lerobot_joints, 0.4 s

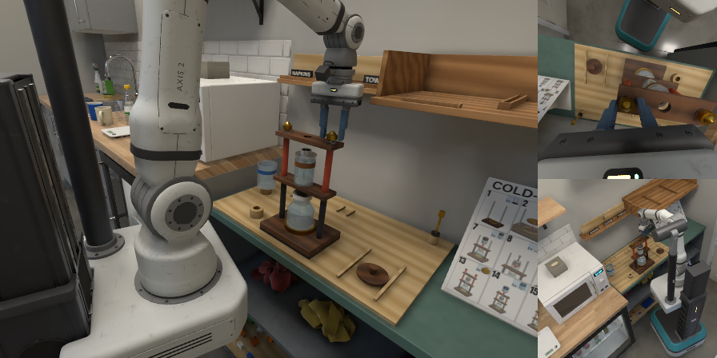R joints -10 2 111 -1 67 158, 463 71 346, 1 -1 -100, -53 85 -1, 36. Torso joints 491. Base. Camera -2 -472 520, 43 81 -40, 89 -46 4
{"j1.pos": -10.3, "j2.pos": 2.1, "j3.pos": 111.0, "j4.pos": -0.7, "j5.pos": 66.7, "j6.pos": 158.3, "grip.pos": 32, "t1.pos": 491.3, "forward.pos": 0.0, "left.pos": 0.0, "turn_left.pos": 0.0}

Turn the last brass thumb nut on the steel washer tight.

{"j1.pos": -10.2, "j2.pos": 2.0, "j3.pos": 111.1, "j4.pos": -0.6, "j5.pos": 66.4, "j6.pos": 137.1, "grip.pos": 32, "t1.pos": 491.2, "forward.pos": 0.0, "left.pos": 0.0, "turn_left.pos": 0.0}
